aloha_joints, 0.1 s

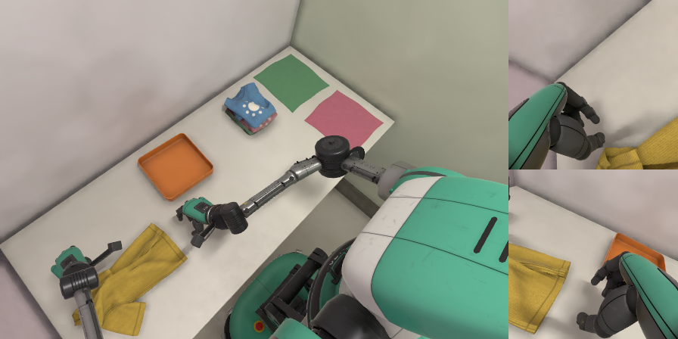R joints 64 13 -86 96 18 -71 95, 473 137 98, 7 30 -95, 100 -1 7, 29, tips 15 16 124, 15 78 125, 7 43 74, -10 40 66, -22 39 60. L joints 55 60 -63 76 53 -44 28, 595 413 60, 0 5 -100, -100 -8 0, 5, tips 14 -32 124, 17 -61 126, 7 -43 72, -10 -41 63, -22 -40 57. Torso joints 278. Base. Camera 204 251 992, 26 -39 -88, -72 -69 10
[0.961, 1.040, -1.104, 1.335, 0.933, -0.766, 0.487, 0.06, 0.014, -0.032, 0.124, 0.017, -0.061, 0.126, 0.007, -0.043, 0.072, -0.010, -0.041, 0.063, -0.022, -0.040, 0.057, 1.108, 0.221, -1.499, 1.678, 0.314, -1.246, 1.661, 0.30, 0.015, 0.016, 0.124, 0.015, 0.078, 0.125, 0.007, 0.043, 0.074, -0.010, 0.040, 0.066, -0.022, 0.039, 0.060, 0.278, 0.000, 0.000, 0.000]

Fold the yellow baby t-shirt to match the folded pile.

[0.937, 1.045, -1.090, 1.381, 0.806, -0.826, 0.711, 0.21, 0.015, -0.022, 0.124, 0.016, -0.071, 0.126, 0.007, -0.044, 0.074, -0.010, -0.042, 0.064, -0.022, -0.040, 0.059, 1.108, 0.221, -1.500, 1.678, 0.313, -1.246, 1.661, 0.30, 0.015, 0.016, 0.124, 0.015, 0.077, 0.126, 0.007, 0.043, 0.074, -0.010, 0.040, 0.065, -0.021, 0.039, 0.059, 0.278, 0.000, 0.000, 0.000]
